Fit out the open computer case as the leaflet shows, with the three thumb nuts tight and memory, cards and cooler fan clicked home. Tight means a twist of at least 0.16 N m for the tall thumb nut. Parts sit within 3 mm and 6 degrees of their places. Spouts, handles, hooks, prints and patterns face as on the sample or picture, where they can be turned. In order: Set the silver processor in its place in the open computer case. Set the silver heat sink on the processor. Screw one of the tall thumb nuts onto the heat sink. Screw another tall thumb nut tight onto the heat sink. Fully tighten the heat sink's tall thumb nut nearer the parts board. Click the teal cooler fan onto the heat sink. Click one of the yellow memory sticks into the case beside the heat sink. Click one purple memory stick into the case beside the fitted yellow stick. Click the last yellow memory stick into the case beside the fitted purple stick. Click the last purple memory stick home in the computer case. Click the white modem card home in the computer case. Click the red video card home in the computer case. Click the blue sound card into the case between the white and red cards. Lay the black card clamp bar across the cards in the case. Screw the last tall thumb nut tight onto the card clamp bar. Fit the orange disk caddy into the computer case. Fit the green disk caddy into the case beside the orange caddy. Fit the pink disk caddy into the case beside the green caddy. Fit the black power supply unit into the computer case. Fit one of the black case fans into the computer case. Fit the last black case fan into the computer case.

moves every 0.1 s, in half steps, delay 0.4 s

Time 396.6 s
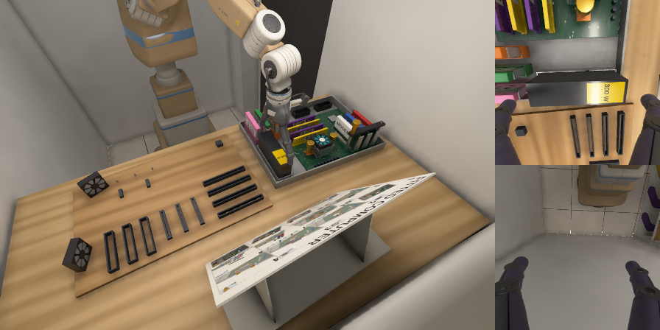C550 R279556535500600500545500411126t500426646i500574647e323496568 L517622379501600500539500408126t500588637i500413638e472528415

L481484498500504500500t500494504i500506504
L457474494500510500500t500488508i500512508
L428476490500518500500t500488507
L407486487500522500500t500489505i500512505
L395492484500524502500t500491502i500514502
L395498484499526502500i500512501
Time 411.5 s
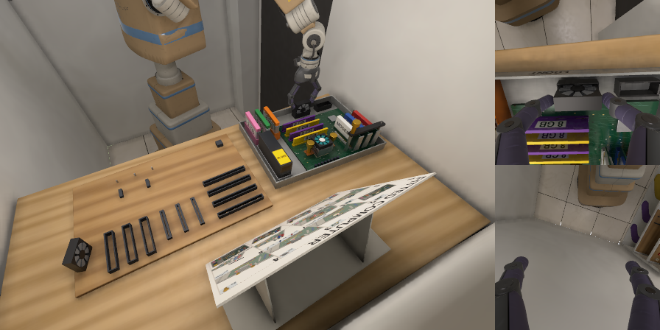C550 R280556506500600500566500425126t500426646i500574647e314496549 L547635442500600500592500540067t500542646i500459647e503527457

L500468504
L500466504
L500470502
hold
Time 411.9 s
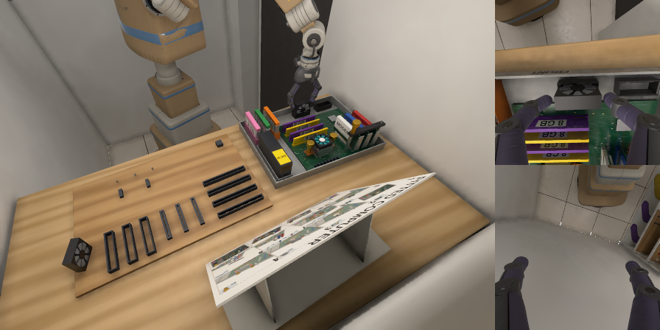C550 R280555506500600500566500425126t500426646i500574647e314496549 L547633442500600500592500540068t500543646i500458646e502525457

hold
hold
L486482492500506500500t500503500i500497500
L469468477500514500500
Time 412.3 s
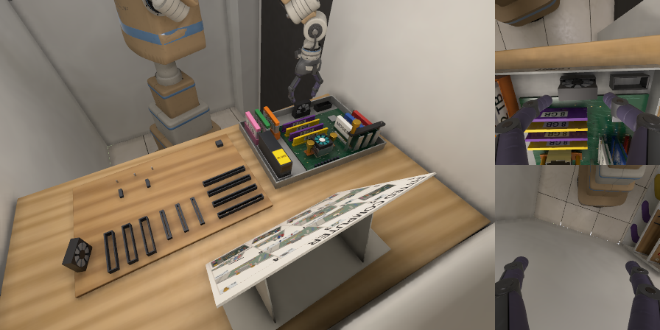C550 R280556506500600500566500425126t500426646i500574647e314496549 L547628442500600500592500540068t500543646i500458646e501522458

L445466458500522500500
L428472442500530500500
L418480436500534502500
L416486434500534502500
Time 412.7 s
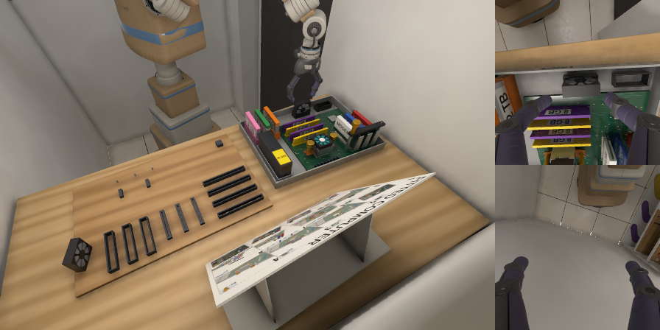C550 R281555506500600500566500425126t500426646i500574647e314496549 L544625440500600500594500535072t500545646i500456647e498518456

L416490434500534502500
L418492436500534502500
L418494436500534502500e459486457
L416494434498536502500
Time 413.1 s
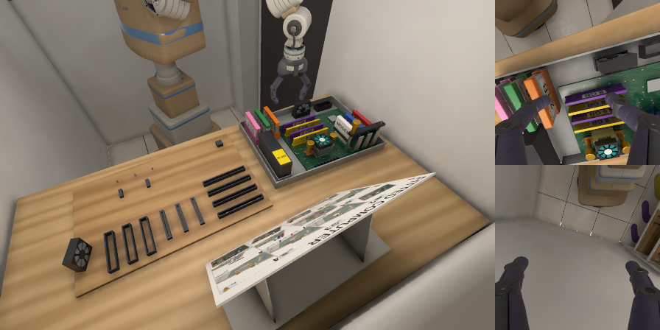C550 R280556506500600500566500425126t500426646i500574647e314496549 L527620426500600500599499512073t500545646i500456646e489510449

L416494434498536500500
L418492436500534500500
L418496436500534502500
L418498434498534502500
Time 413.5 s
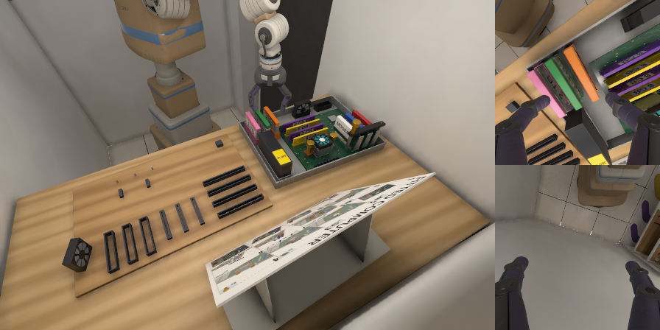C550 R280556506500600500566500425126t500426646i500574647e314496549 L509620411500600501599500485073t500545646i500455646e480506440

L418500434498534502500
L418500436500534502500
L416502434500534502500
L418502436498534500500e453518453
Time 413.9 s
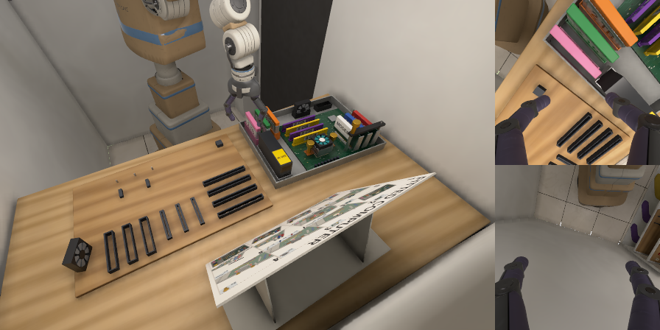C550 R280555506500600500566500425126t500426646i500574647e314496549 L490619395501600501592500460073t500545646i500455646e472506432

L418504436498534500500e449520455
L418506436498534502500e451526455
L418508436498534502500
L418510436498534502500
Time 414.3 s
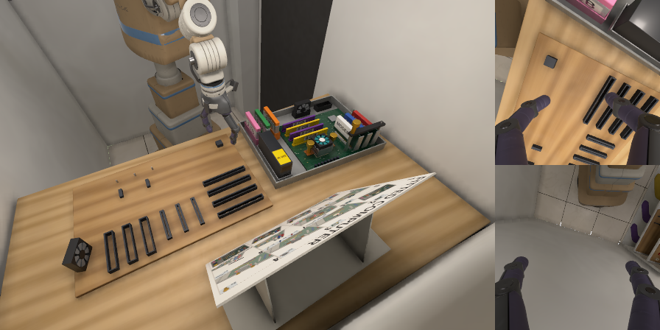C550 R280555506500600500566500425126t500426646i500574647e314496549 L472620380501600501578500438073t500545646i500455646e463509422

L420514436500534500500
L422514438500532500500
L433512450498528502500
L453508467498520502500
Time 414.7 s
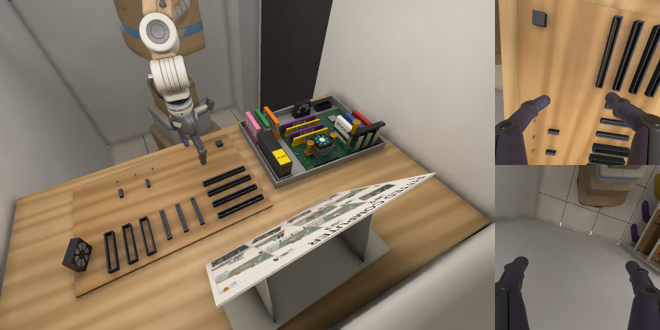C550 R280555506500600500566500425126t500426646i500574647e314496550 L454623366501600501559500419073t500545646i500455646e452515413

L476502483498510502500
hold
L500496502
L500494502498500500500
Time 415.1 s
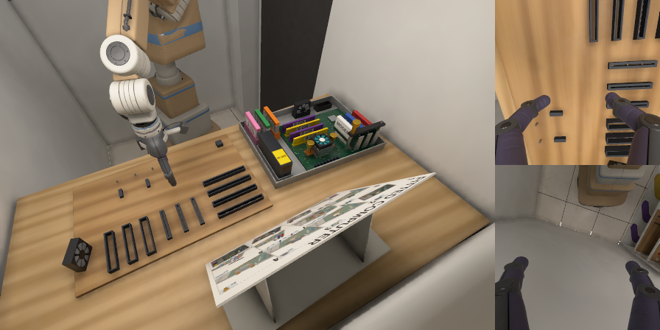C550 R280555506500600500566500425126t500426646i500574647e314496550 L440627354501600502541501409073t500545646i500455646e442524406

B500501499
L502496504 B504507494
B512518484
B520529474
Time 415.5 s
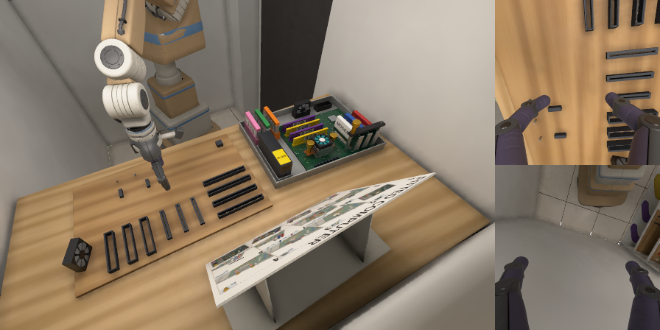C550 R280555506500600500566500425126t500426646i500574647e314496550 L439627353500600501540501408073t500545646i500455646e441524405

B526539464
B531546458
B533548455
B532546457
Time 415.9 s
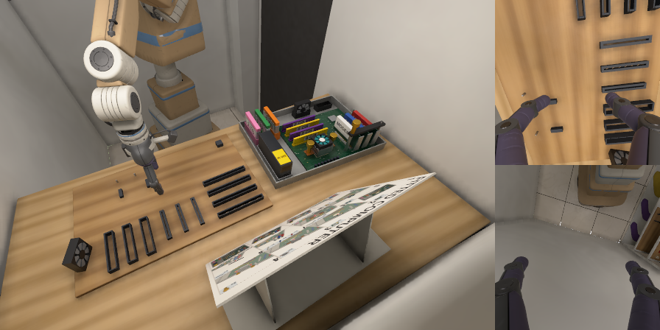C550 R280556504500600500563500422126t500426646i500574647e316496544 L432626344500600500536500407073t500545646i500455646e437525395

B530543460
B523535469
B516525478
B508512488
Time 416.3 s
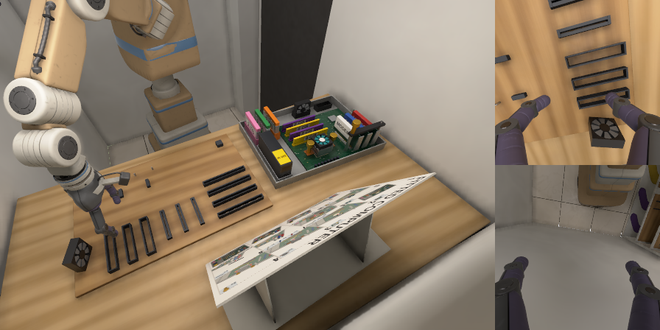C550 R281555493500600500552500415126t500426646i500574647e322496531 L410627315500600501523500403073t500545646i500455646e422524366

hold
hold
hold
hold
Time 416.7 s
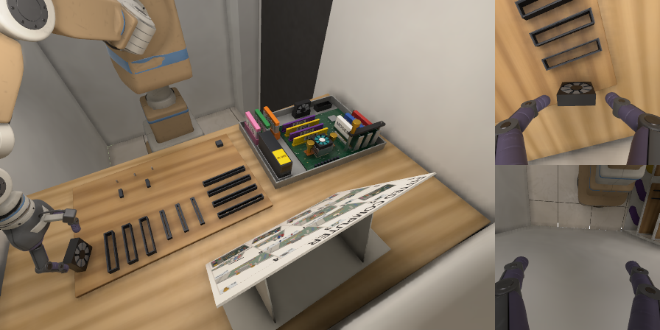C550 R280555488500600500546500411126t500426646i500574647e324496524 L397627301501600501517500401073t500545646i500455646e412523352

hold
hold
hold
hold
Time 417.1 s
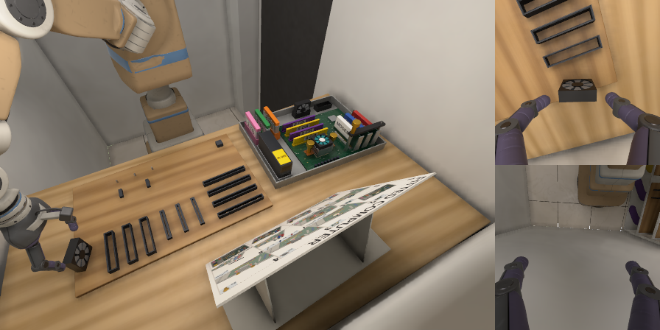C550 R280555489500600500546500411126t500426646i500574647e324496523 L397626302500600500517500401073t500545646i500455646e412524352

hold
L497510503
L493522506500502500500
L495526505
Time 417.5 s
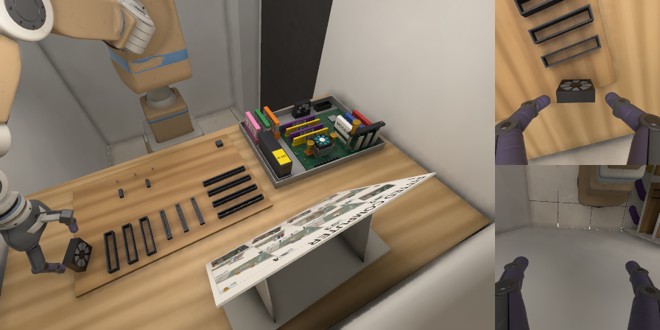C550 R280555489500600500546500411126t500426646i500574647e324496523 L397627302500600500517500401073t500545646i500455646e412524352

L499524504
L501514504
hold
hold
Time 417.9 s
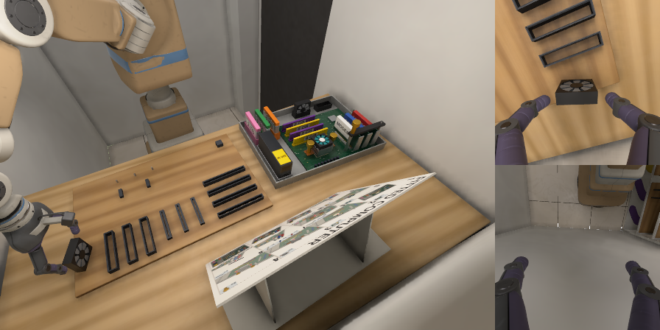C550 R280555488500600500546500411126t500426646i500574647e324496523 L396631302501600501516500401073t500545646i500455646e411527351

hold
L500496502
Lt500495500i500505500
hold
Lt500495500i500505500
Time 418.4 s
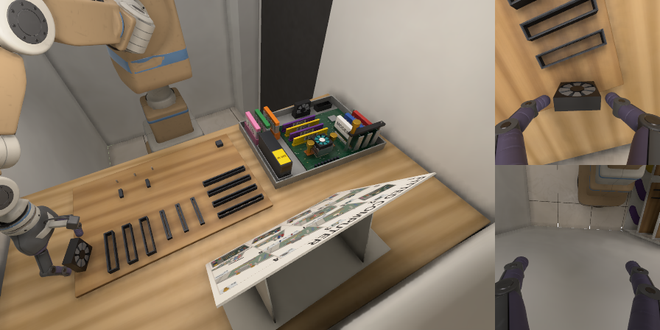C550 R280555489500600500546500411126t500426646i500574647e324496523 L396633302501600500516500401073t500545646i500455646e411528350

Lt500495500i500505500
Lt500495500i500505500
Lt500495500i500505500
Lt500495500i500505500
Lt500496499i500507499
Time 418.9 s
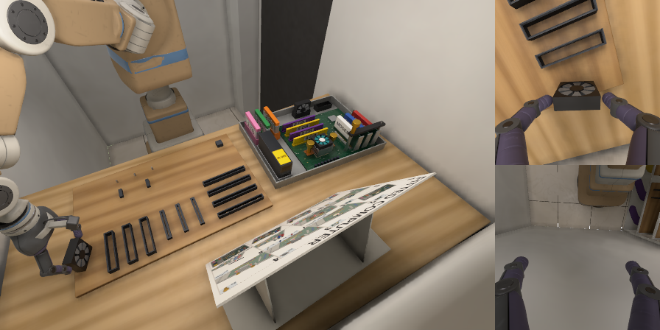C550 R280555489500600500546500411126t500426646i500574647e324496523 L396633302500600500516500401064t500540646i500460646e411528350

Lt500487497i500519496
Lt500479495i500531491
L501494504t500478494i500533490
L501484504t500476494i500534490
L501474504
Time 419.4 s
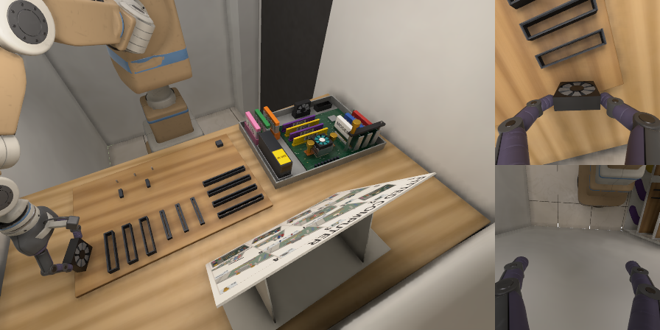C550 R280555489500600500546500411126t500426646i500574647e324496523 L396633302500600500516500401056t500536646i500463647e411528350

L501466504t500477494
L500462502
L500474502
L503488503
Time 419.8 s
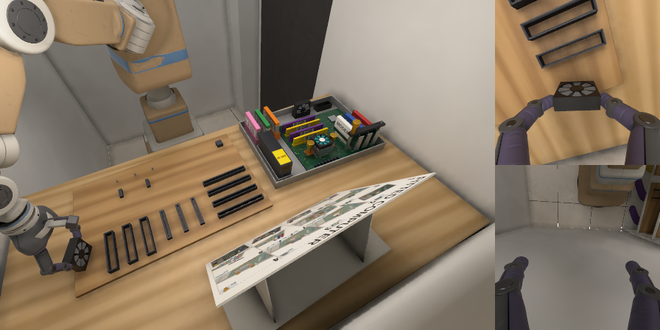C550 R280555489500600500546500411126t500426646i500574647e324496523 L396632302500600500516500401054t500535646i500464646e411527351

hold
hold
hold
hold
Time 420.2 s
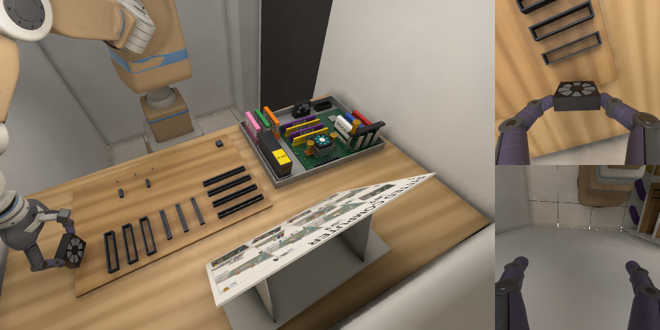C550 R280555489500600500546500411126t500426646i500574647e324496523 L395626302500600500516500401053t500535646i500464646e412524352

L498494502
hold
hold
hold
B498498502
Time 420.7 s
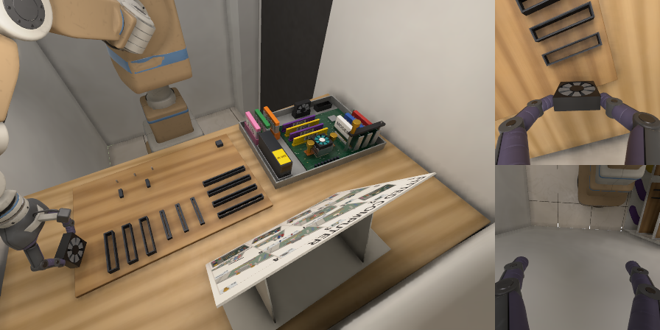C550 R280555489500600500546500411126t500426646i500574647e324496523 L395626302500600500516500401053t500535646i500464646e412524352

B491492508
B481483516
B471474524
B463467531
B458462536
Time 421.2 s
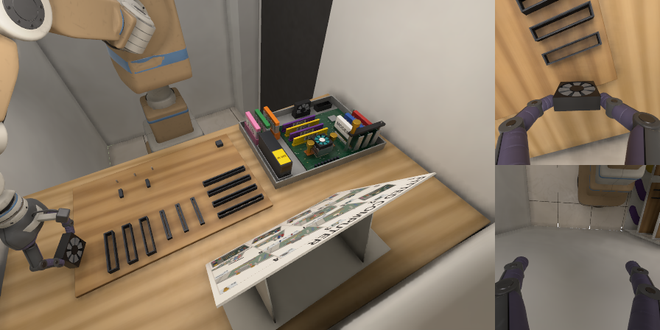C550 R280555488500600500547500411126t500426646i500574647e324496524 L396626302501600501516500401053t500535646i500464646e414524355

B456459539
B455458539
B458461536
B462464533
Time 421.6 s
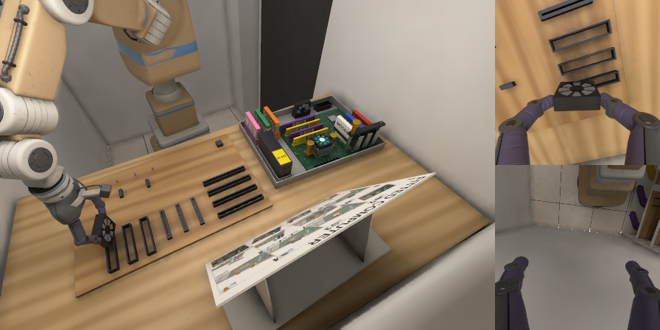C550 R287555497500600500553500415126t500426646i500574647e328495538 L417626321500600500524500403053t500535646i500464646e432523376

B467470529
B475478521
B486488512
L500500498500500500500
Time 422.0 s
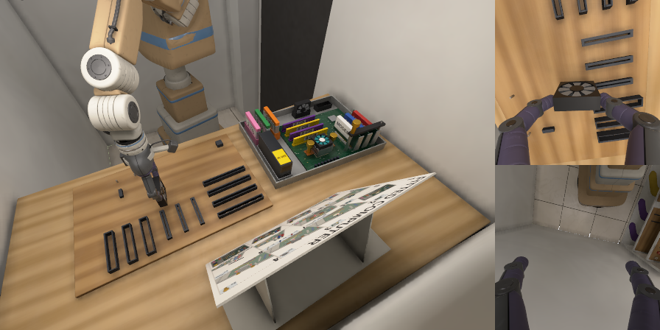C550 R294555509500600500563500422126t500426646i500574647e330496552 L443626348500600500535500406053t500535646i500464646e451524403

hold
hold
hold
hold
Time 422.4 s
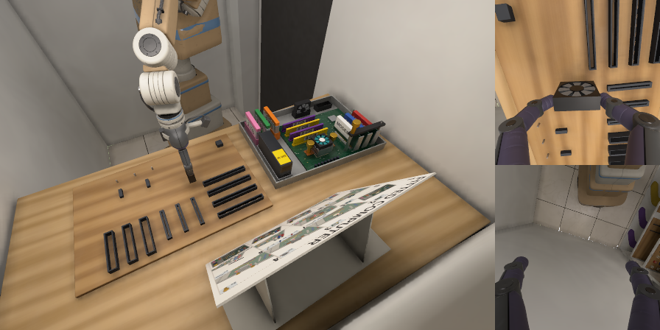C550 R297556515500600500567500426126t500426646i500574647e330496557 L455626363500600500540500408053t500535646i500464646e457524414

hold
hold
hold
hold
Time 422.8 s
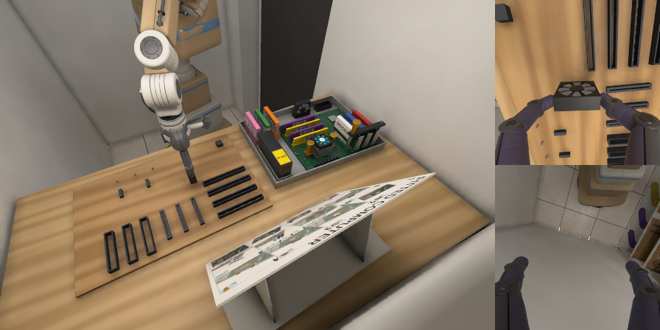C550 R296555513500600500567500426126t500426646i500574647e330496558 L455626362500600500540500408053t500535646i500464646e458524415

hold
L523484521500492500500
L547472540500482500500
L566464554500474500500
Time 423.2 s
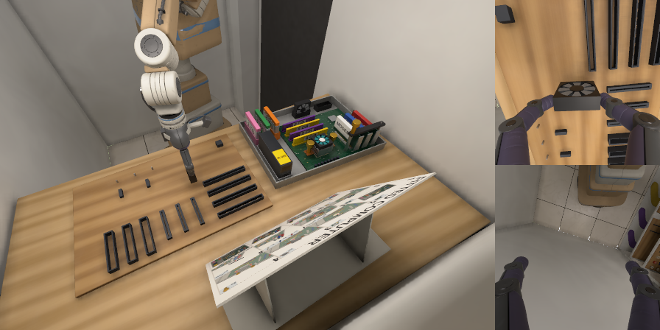C550 R296555514500600500567500426126t500426646i500574647e330496558 L454626362500600500540500408053t500535646i500464646e458524415

L578460563500470500500
L580458565500470500500e564460546
L582458567502468498500
L582462567502468498500
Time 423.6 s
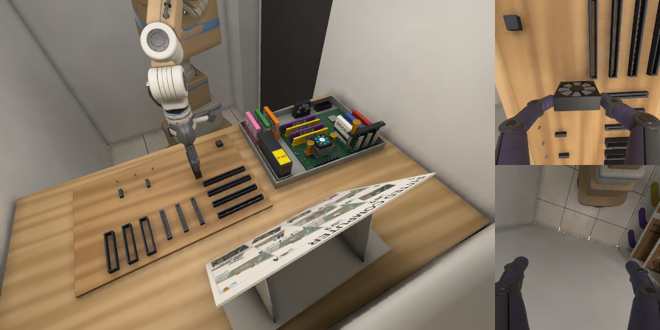C550 R296555514500600500567500426126t500426646i500574647e330496558 L461623367500600500548500412053t500535646i500464646e465517419

L584464567500468498500e560476556
L586466569500466500500
L586470569502466500500e552486560
L588476569502466498500e550492558
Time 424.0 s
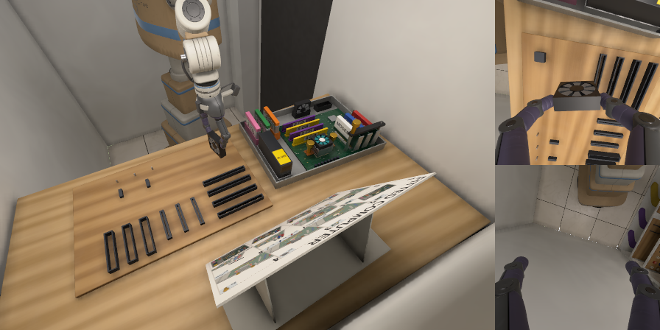C550 R297555514500600500567500425126t500426646i500574647e330496558 L479615380500600500567500426053t500535646i500464646e479508431

L588486569502468498500
L588494571502466498500
L588498571502466498500
L590500571500466500500
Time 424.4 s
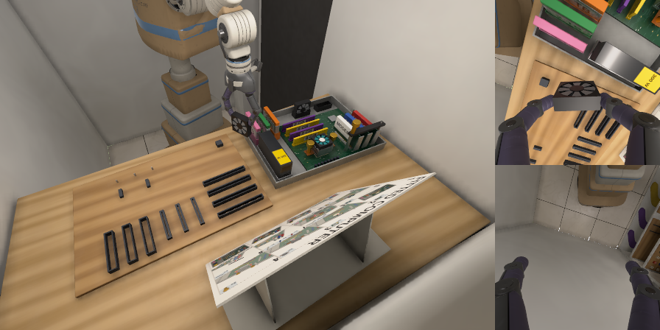C550 R297555514500600500567500426126t500426646i500574647e330496557 L497609395499600500584500445053t500535646i500464646e492504446

L588502569500466500500
L588504569500466498500
L586504569500468498500e517508523
L588506571500466498500
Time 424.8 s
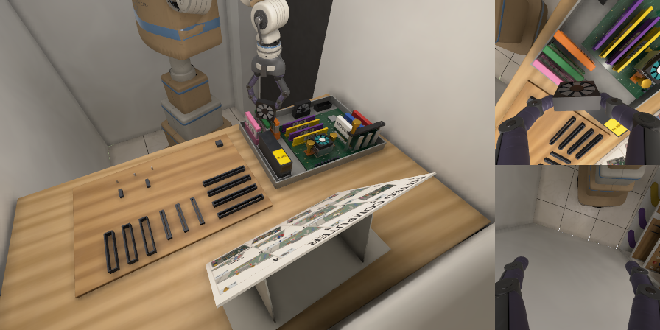C550 R297556514500600500567500426126t500426646i500574647e330496557 L516608410500600500595500468053t500535646i500464646e500505457

L586504569502468498500
L586504569502468498500
L584506567500466498500
L586510569500466498500
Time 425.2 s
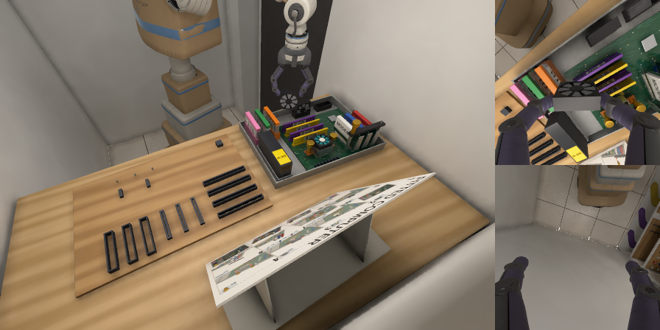C550 R297555514500600500567500426126t500426646i500574647e330496557 L536610425500600500600500493053t500535646i500464646e505507464

L582518567500468498500
L570542556500474498500
L556560546500478498500
L539556531500484500500
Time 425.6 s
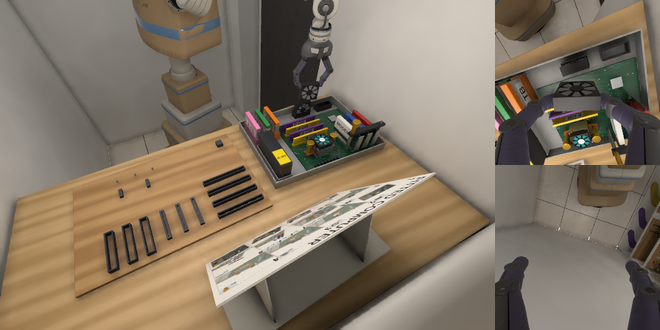C550 R297556514500600500567500426126t500426646i500574647e330496557 L554612439500600500598500519053t500535646i500464646e512513469

L521540517500492498500
L508518506
L500504504
hold
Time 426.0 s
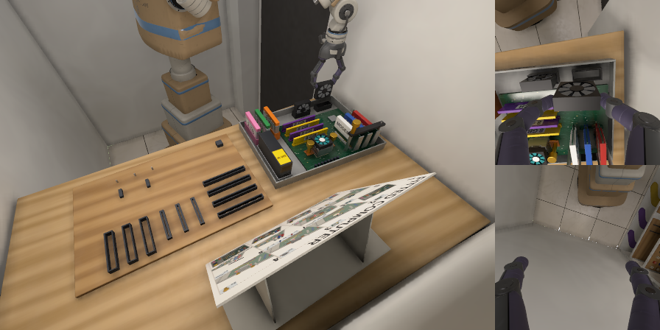C550 R297556514500600500567500426126t500426646i500574647e330496557 L569622451500600500593500537053t500535646i500464646e520525472

hold
L500496500
hold
L500502502
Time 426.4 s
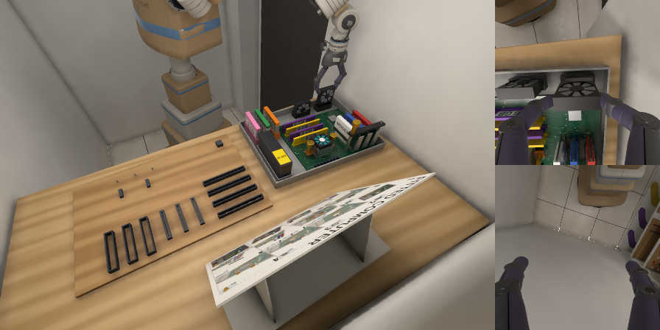C550 R297556514500600500567500426126t500426646i500574647e330496557 L570626452500600500592500539053t500535646i500464646e521527472

L500510506500498502500
L502514506
L502516504
L500518502
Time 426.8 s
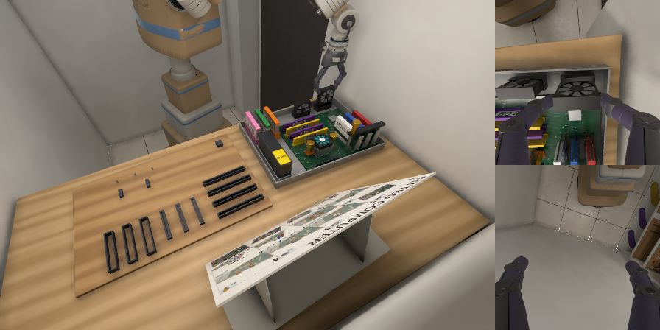C550 R297555514500600500567500426126t500426646i500574647e330496557 L570627452501600500592499539053t500535646i500464646e521528472

L498524502
L500522502
L500514502
L500504502
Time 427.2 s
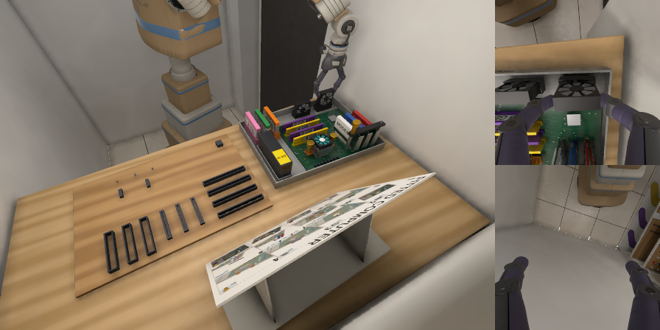C550 R297555514500600500567500426126t500426646i500574647e330496557 L571631452499600500592500540053t500535646i500464646e522531471

hold
L498498502
hold
L500498502
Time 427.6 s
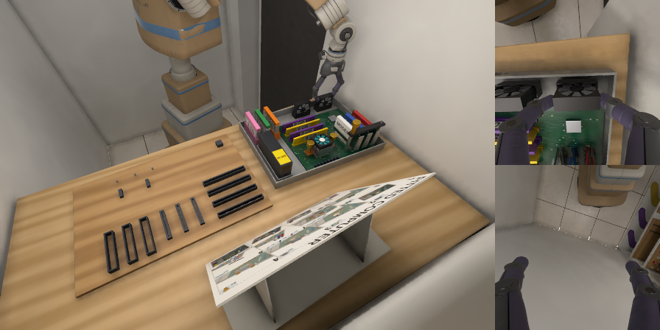C550 R297555514500600500567500426126t500426646i500574647e330496557 L571635452500600500592500540053t500535646i500464646e523533471

L500498502498500500500t500488498i500518497
Lt500501500i500501500
Lt500502500i500498500
Lt500504500i500496500
Lt500506500i500494500
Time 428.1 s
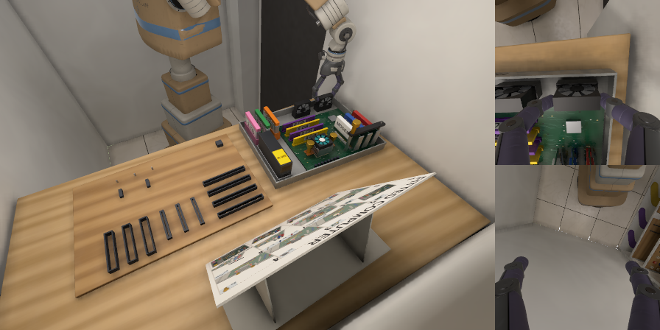C550 R297556514500600500567500426126t500426646i500574647e330496557 L571635452500600500592500540054t500535646i500464646e523533472

Lt500506500
Lt500504500i500497500
Lt500501500
L500490502
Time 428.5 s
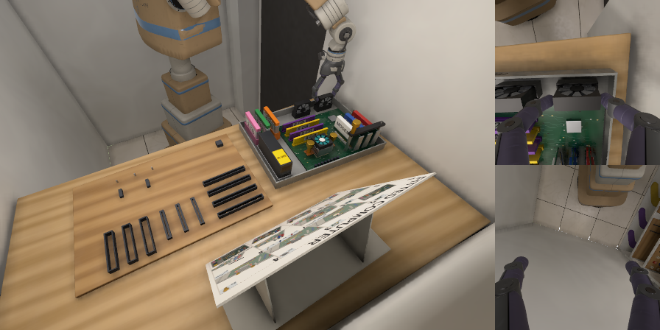C550 R297556514500600500567500426126t500426646i500574647e330496557 L571635452500600500592500540060t500538646i500461646e523534472

L500476502
L500458502
L500440504
L500428504
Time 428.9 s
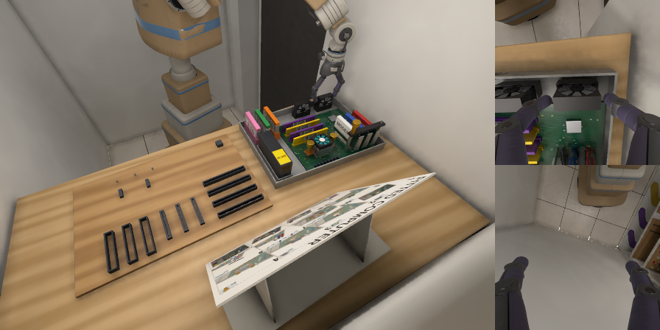C550 R297556514500600500567500426126t500426646i500574647e330496557 L571635452500600500592500540069t500543646i500458646e523533472

L498422504
L498422502
L500420502
L500430502
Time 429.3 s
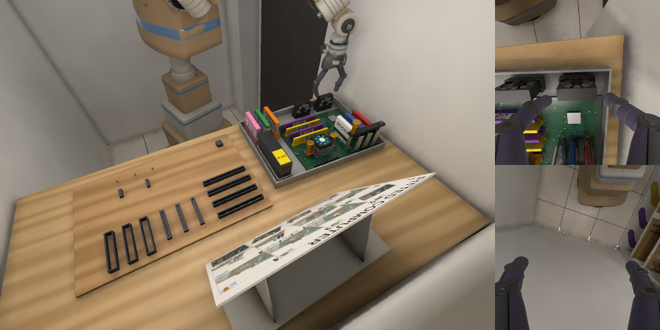C550 R297555514500600500567500426126t500426646i500574647e330496557 L571625452500600500592500540069t500543646i500458646e520526472

L500446502
L500466502
L500486504502500500500
hold
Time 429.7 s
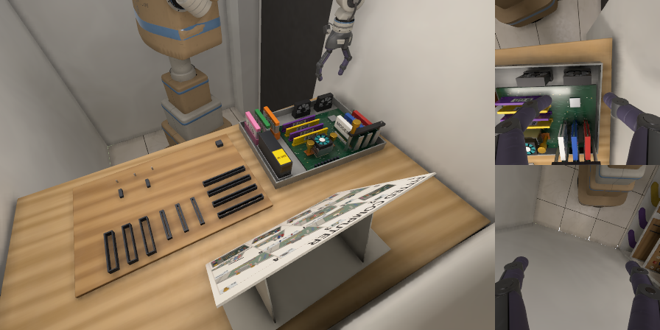C550 R297556514500600500567500426126t500426646i500574647e330496557 L571608452500600500592500540069t500543646i500458646e515517472

hold
hold
hold
hold
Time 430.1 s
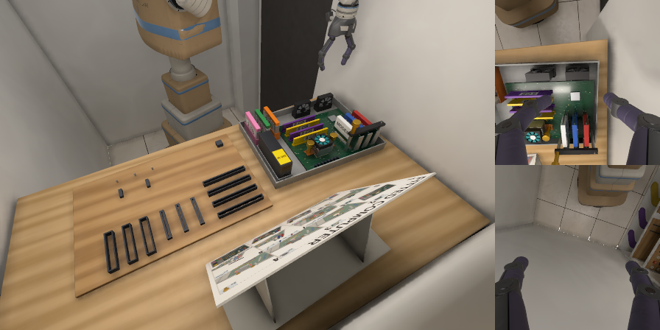C550 R297556514500600500567500426126t500426646i500574647e330496557 L570603452500600500592500539069t500543646i500458646e514515471

hold
hold
hold
hold
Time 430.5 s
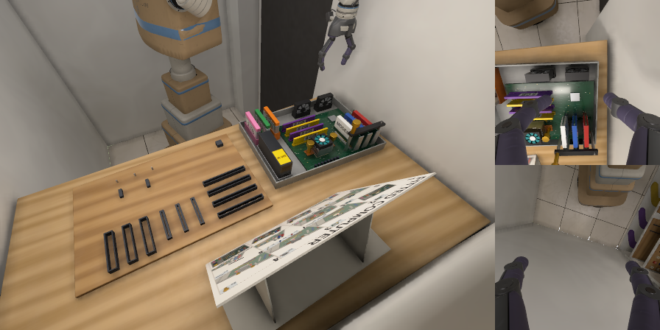C550 R297556514500600500567500426126t500426646i500574647e330496557 L570603452500600501592500540069t500543646i500458646e514515471

L500496502
hold
hold
hold
